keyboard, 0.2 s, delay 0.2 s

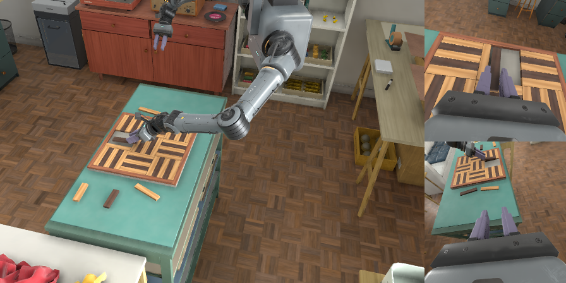R -245 1018 1862, -18 57 -80, -98 0 22, 29. L -319 1164 1303, -77 62 19, 24 0 97, 22. Base. Camera 1234, 2 67 74, 100 -4 0

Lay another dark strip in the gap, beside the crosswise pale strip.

L> x6
